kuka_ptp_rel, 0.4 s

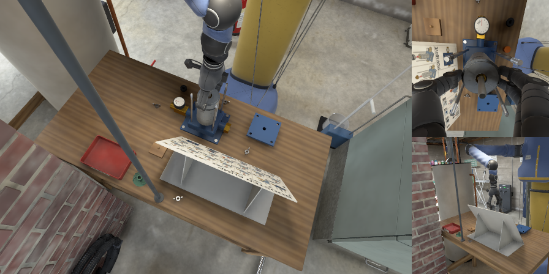R joints 96 25 -115 107 -68 0 -9, 689 -76 195, -3 -2 -100, -100 1 3, 70, tips 0 -47 176, 15 46 178, -15 46 177. Torso joints 881. Base. Camera 1148 63 900, -40 -11 -91, -39 92 6

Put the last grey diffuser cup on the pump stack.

PTP_REL {A1 -0.07, A2 -0.28, A3 0.10, A4 -0.06, A5 -0.05, A6 -0.03, A7 0.23}
GRIP(55.1)
